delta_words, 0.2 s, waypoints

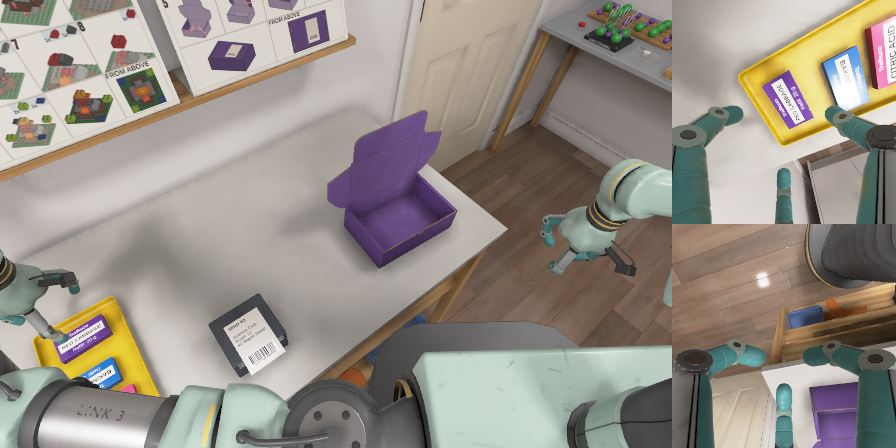R 477 671 418, -1 100 9, -99 -2 14, 44, tips 0 -30 132, 26 15 133, -26 15 132. L -535 706 295, 0 100 0, 65 0 -76, 100, tips 0 58 146, 50 -29 147, -50 -29 147. Base. Camera 1624, 2 80 59, 100 -2 0

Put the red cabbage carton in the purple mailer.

R right 0 tipaway 0 open 1t500500500i501500499m499500500 L down 16 tipaway 0 close 3t500497500i498501500m502501500 B500500500
